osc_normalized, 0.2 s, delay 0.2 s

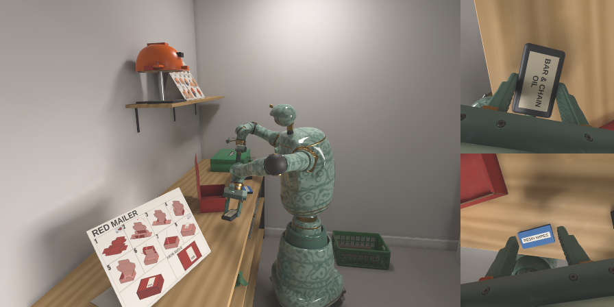R 405 -212 185, 18 13 -98, 0 -99 -14, 60. L 483 289 63, 21 27 -94, 81 -58 1, 57. Base. Camera 562 1564 668, -6 -97 -23, -100 7 -3

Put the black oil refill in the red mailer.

[-0.054, 0.060, -0.079, -0.144, 0.081, 0.440, -0.24, 0.095, -0.226, 0.158, -0.001, 0.003, -0.237, 0.14, 0.000, 0.000, 0.000]
